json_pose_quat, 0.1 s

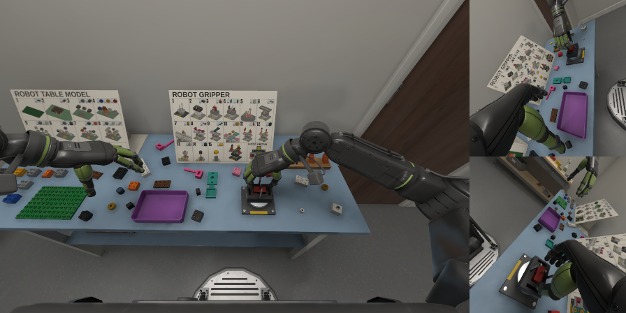R 386 -85 937, 0 1 -100, 1 100 1, 47, tips 15 16 124, 21 78 126, 4 78 126, -13 78 122, -28 80 109. L 337 304 1039, 0 0 -100, -63 77 0, 96, tips 15 12 123, 21 -106 124, 4 -106 125, -13 -107 122, -28 -104 102. Base. Head 0 49. Camera 100 1 1402, 66 0 -75, 0 -100 0
{"right": {"position": [0.386, -0.085, 0.937], "rotation": [0.002, 0.005, 1.000, 0.003], "gripper": 0.047, "thumb": [0.015, 0.016, 0.124], "index": [0.021, 0.078, 0.126], "middle": [0.004, 0.078, 0.126], "ring": [-0.013, 0.078, 0.122], "little": [-0.028, 0.080, 0.109]}, "left": {"position": [0.337, 0.304, 1.039], "rotation": [0.001, 0.337, -0.942, -0.002], "gripper": 0.096, "thumb": [0.015, 0.012, 0.123], "index": [0.021, -0.106, 0.124], "middle": [0.004, -0.106, 0.125], "ring": [-0.013, -0.107, 0.122], "little": [-0.028, -0.104, 0.102]}, "base": [0.000, 0.000, 0.000], "head": [0.000, 0.851]}

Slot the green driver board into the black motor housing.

{"right": {"position": [0.386, -0.085, 0.948], "rotation": [0.001, 0.005, 1.000, 0.003], "index": [0.021, 0.077, 0.125], "ring": [-0.012, 0.078, 0.122], "little": [-0.028, 0.081, 0.109]}, "left": {"position": [0.338, 0.304, 1.039]}, "head": [-0.002, 0.850]}
